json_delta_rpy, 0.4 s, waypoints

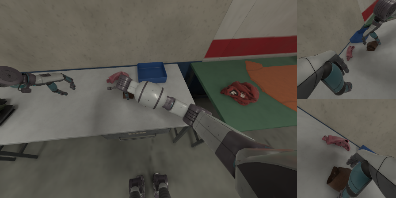R 699 107 852, 3 0 -100, 100 -5 3, 112, tips 21 -8 153, 30 124 155, 6 124 154. L 637 478 986, 8 -6 -100, -81 57 -10, 34, tips 22 -31 153, 30 -85 154, 6 -86 154. Base. Head -6 54. Camera 156 -8 1486, 58 -6 -81, -10 -100 0

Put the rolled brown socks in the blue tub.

{"right": {"position": {"x": 0.1, "y": 0.4, "z": -26.6}, "rotation": {"roll": 0.0, "pitch": 0.5, "yaw": 0.0}, "thumb": {"thumb_x": 0.1, "thumb_y": 0.1, "thumb_z": 0.0}, "index": {"index_x": 0.0, "index_y": -0.5, "index_z": 0.0}, "middle": {"middle_x": 0.0, "middle_y": 0.2, "middle_z": 0.0}}, "left": {"position": {"x": -0.5, "y": 5.9, "z": 0.0}, "rotation": {"roll": 0.0, "pitch": -0.1, "yaw": -0.7}, "thumb": {"thumb_x": -0.1, "thumb_y": 0.1, "thumb_z": 0.0}, "middle": {"middle_x": -0.1, "middle_y": -0.2, "middle_z": 0.3}}, "base": {"forward": 0.0, "left": -0.1, "turn_left": 0.0}, "head": {"pan": 0.1, "tilt": -0.1}}
